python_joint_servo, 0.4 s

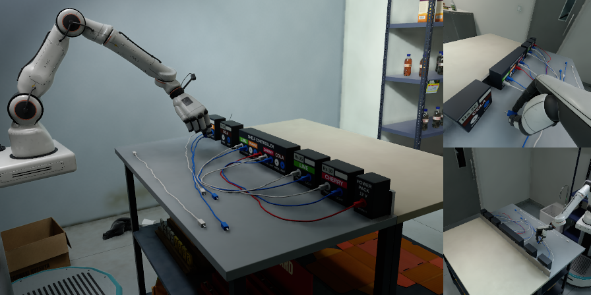R joints 13 27 101 -64 44 117, 697 -247 85, 39 4 -92, -8 -99 -8, 0, tips 22 52 176, 23 81 178, 10 64 89, -14 61 80, -31 59 72. Torso joints 528. Base. Camera -208 -1604 492, 56 78 -28, 80 -60 -4
arm.servo_j([0.230, 0.476, 1.769, -1.120, 0.772, 2.050])
arm.gripper.move(0.000)
arm.move_thumb(0.022, 0.052, 0.176)
arm.move_index(0.023, 0.081, 0.178)
arm.move_middle(0.010, 0.064, 0.089)
arm.move_ring(-0.014, 0.061, 0.080)
arm.move_little(-0.031, 0.059, 0.072)
torso.move(0.528)
base.move(0.000, 0.000, 0.000)

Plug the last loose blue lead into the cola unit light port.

arm.servo_j([0.180, 0.671, 1.542, -1.172, 0.971, 2.130])
arm.move_thumb(0.024, 0.064, 0.173)
arm.move_index(0.025, 0.069, 0.174)
arm.move_ring(-0.014, 0.061, 0.079)
arm.move_little(-0.030, 0.059, 0.073)
